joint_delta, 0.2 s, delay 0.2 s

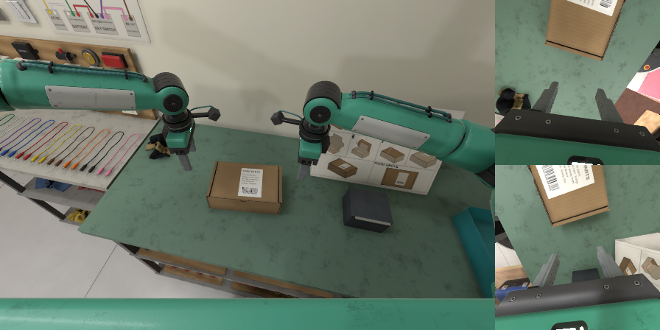R joints 77 41 -78 115 81 -96 -6, 515 -155 204, 1 0 -100, 98 -21 1, 66. L joints 106 39 -115 109 97 -72 -24, 548 172 205, 0 0 -100, -100 0 0, 66. Torso joints 643. Base. Head 0 50. Camera 130 0 669, 64 0 -77, 0 -100 0

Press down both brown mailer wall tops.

R501500500500503498500500 L500500500500502497499500 B500500500
